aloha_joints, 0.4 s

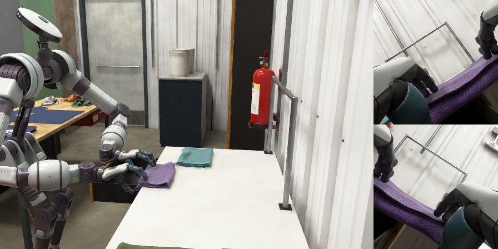R joints 16 40 -23 110 -52 -25 88, 680 -270 792, 74 6 -67, 67 6 74, 82, tips 21 7 153, 30 109 155, 6 109 154. L joints 69 24 -97 102 -41 -79 102, 681 -94 795, 73 -7 -68, -68 7 -73, 80, tips 21 -7 153, 30 -108 154, 6 -108 155. Torso joints 487. Base. Camera 1114 -1736 1502, -13 96 -26, 99 13 0
[1.213, 0.417, -1.690, 1.782, -0.708, -1.385, 1.777, 0.68, 0.021, -0.007, 0.153, 0.030, -0.108, 0.154, 0.006, -0.108, 0.155, 0.280, 0.705, -0.396, 1.912, -0.911, -0.430, 1.537, 0.69, 0.021, 0.007, 0.153, 0.030, 0.109, 0.155, 0.006, 0.109, 0.154, 0.487, 0.000, 0.000, 0.000]

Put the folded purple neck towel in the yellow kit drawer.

[1.212, 0.407, -1.686, 1.751, -0.736, -1.373, 1.798, 0.74, 0.022, -0.004, 0.153, 0.030, -0.112, 0.154, 0.005, -0.113, 0.154, 0.284, 0.660, -0.368, 1.881, -0.981, -0.390, 1.560, 0.76, 0.021, 0.004, 0.153, 0.030, 0.112, 0.154, 0.006, 0.113, 0.154, 0.487, 0.000, 0.000, 0.000]
